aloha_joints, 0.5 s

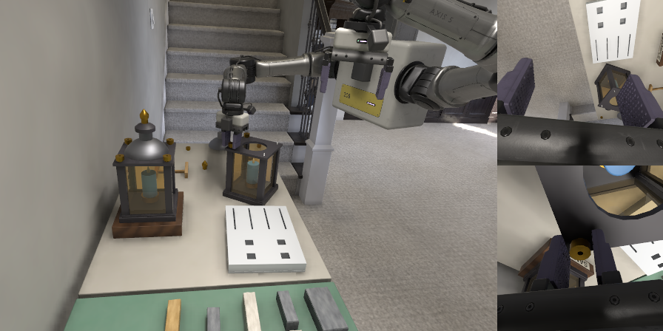R joints 83 23 -88 89 83 -89 -152, 552 -63 204, 0 0 -100, -62 79 0, 28. L joints 120 58 -97 92 107 -109 86, 498 382 483, 0 0 -100, 77 -64 0, 94. Torso joints 395. Base. Camera 950 861 603, -41 -81 -43, -90 42 7
[2.103, 1.021, -1.685, 1.613, 1.872, -1.898, 1.498, 1.00, 1.440, 0.394, -1.540, 1.558, 1.453, -1.548, -2.645, 0.30, 0.395, 0.000, 0.000, 0.000]

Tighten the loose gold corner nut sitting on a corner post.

[2.103, 1.020, -1.685, 1.612, 1.872, -1.898, 1.498, 1.00, 1.438, 0.394, -1.536, 1.557, 1.451, -1.551, -2.746, 0.17, 0.395, 0.000, 0.000, 0.000]
